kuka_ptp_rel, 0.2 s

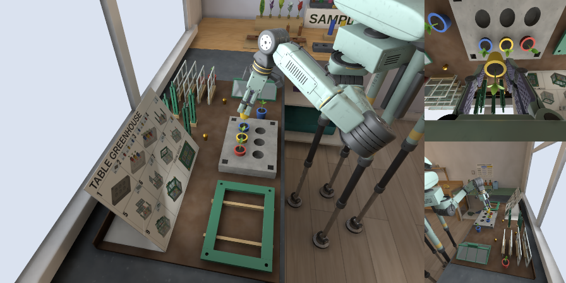R joints -63 98 56 130 -109 -98 -40, 586 -48 186, 23 -14 -96, 54 84 0, 41. Torso joints 618. Base. Camera 939 649 750, -22 -69 -69, -95 33 -2

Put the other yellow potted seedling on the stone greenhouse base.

PTP_REL {A1 -7.84, A2 -3.03, A3 -0.58, A4 3.26, A5 -1.99, A6 0.53, A7 11.72}
GRIP(31.8)
